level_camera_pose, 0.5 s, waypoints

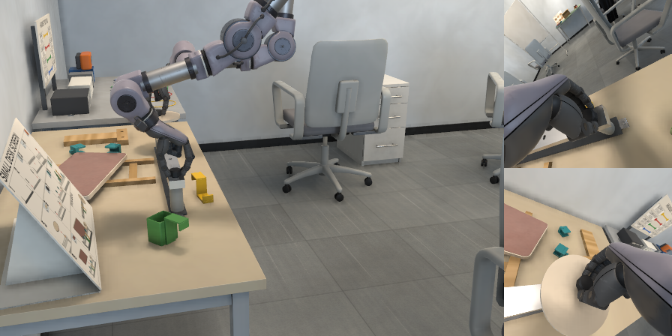R -329 442 1820, -1 100 -2, -92 0 39, 25, tips 15 27 124, 22 67 126, 5 66 125, -12 42 56, -28 40 51. L -200 470 1290, 0 100 0, -91 0 -42, 24, tips 15 -28 124, 22 -65 125, 5 -68 125, -12 -42 56, -28 -39 51. Base. Camera 1336, 0 34 94, 100 1 0
R418610705499600498408500539025t500500500i500500500m500500500r500500500l500500500 L450618572500600500409500458024t500500500i500500500m500500500r500500500l500500500 B500500500

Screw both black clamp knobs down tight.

R418610705499600499410500544011t500506498i500496499m500497499r500501500l500501499 L450617573501600499407500464009t501493498i500504499m500504498l500500501
